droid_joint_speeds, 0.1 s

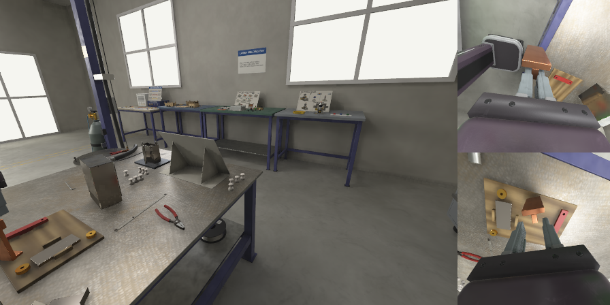R joints -25 60 18 69 0 34 12, 495 11 181, -1 0 -100, -22 97 0, 36. L joints 21 8 35 113 1 23 -112, 337 296 323, 0 -1 -100, 100 0 0, 12. Torso joints 812. Base. Camera 246 -823 527, 90 29 -33, 30 -95 -2

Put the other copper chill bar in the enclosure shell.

[-0.01, 0.22, 0.01, -0.15, 0.00, -0.07, 0.01, 0.61, 0.00, 0.00, 0.00, 0.00, 0.00, 0.00, 0.00, 1.00, 0.000, 0.000, 0.000, 0.00]
